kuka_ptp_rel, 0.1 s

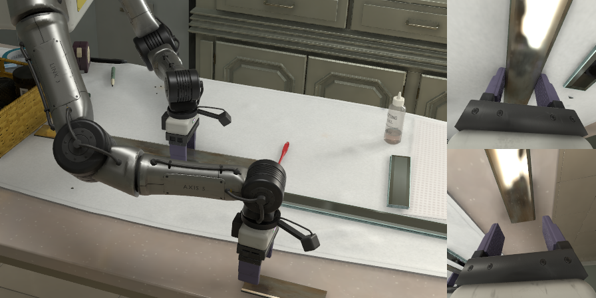R joints 26 42 -14 68 44 -93 10, 508 -527 52, -4 1 -100, -25 -97 0, 71. L joints 24 2 -69 96 23 -103 61, 315 -89 16, 1 0 -100, -19 -98 0, 56. Torso joints 385. Camera 518 -1604 950, -6 85 -52, 100 8 2

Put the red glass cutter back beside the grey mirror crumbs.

R: PTP_REL {A1 -2.22, A2 1.40, A3 1.68, A4 5.09, A5 1.20, A6 -1.69, A7 2.16}
L: GRIP(45.9)
